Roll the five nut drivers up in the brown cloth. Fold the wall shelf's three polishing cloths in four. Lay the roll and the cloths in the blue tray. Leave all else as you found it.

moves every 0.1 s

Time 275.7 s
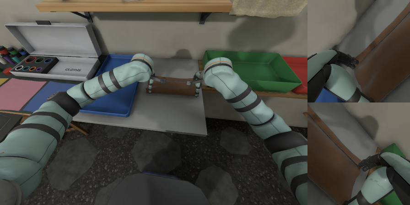C557 R544611340500600500513500599081t513489603i518589604m503590605e590593267 L490610347500600499487499401081t512511603i518411604m504411605e418581298 E509541

R500509502 L501510501
R500508503 L501508503
R500505503 L500505503
R501502503 L500502503
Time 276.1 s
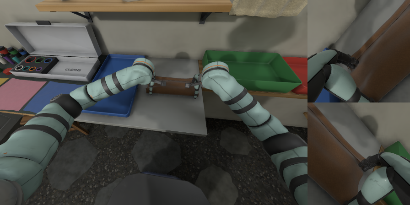C557 R544615341500600500513500599081t513489603i518589604m503590605e590595266 L491615348500600499487499401081t512511603i518411604m504411605e419583297 E509541

hold
hold
hold
L500499499
hold
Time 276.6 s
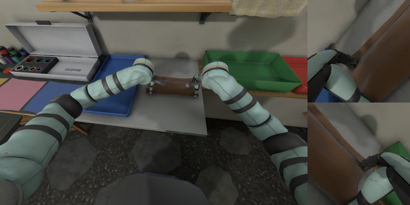C557 R545615342500600500513500599081t513489603i518589604m503590605e590595266 L491615349500600499487499401081t512511603i518411604m504411605e419583297 E509541

hold
hold
hold
Rt500506502i500496501m500498500 Lt500494501i500505501m500501500
Rt500511502i500491501m500495500 Lt500490501i500508501m500505500
